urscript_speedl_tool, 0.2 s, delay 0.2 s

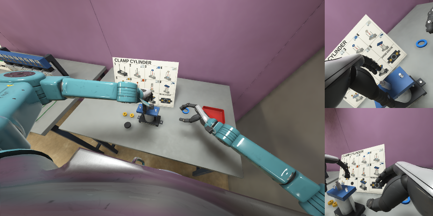R 104 479 308, -84 50 23, 15 -19 97, 46, tips 15 16 124, 21 77 125, 4 77 125. L -81 468 357, 0 100 0, -24 0 -97, 76, tips 15 -1 126, 24 -92 126, 6 -93 126. Base. Head 14 54. Camera 634, 0 81 58, 100 0 0

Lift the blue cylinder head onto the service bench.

speedl(in_tool([0.000, 0.000, 0.000, 0.00, 0.00, 0.00]), a=5) # right
rq_move(133) # right
set_thumb([0.000, 0.000, 0.000]) # right
set_index([0.000, 0.000, 0.000]) # right
set_middle([0.000, 0.000, 0.000]) # right
speedl(in_tool([-0.001, -0.001, 0.068, 0.00, 0.00, 0.00]), a=5) # left
rq_move(50) # left
set_thumb([0.001, -0.016, -0.003]) # left
set_index([0.000, 0.000, 0.000]) # left
set_middle([0.000, 0.005, 0.003]) # left
set_base([0.000, 0.000, 0.00])
set_head([0.00, 0.00])
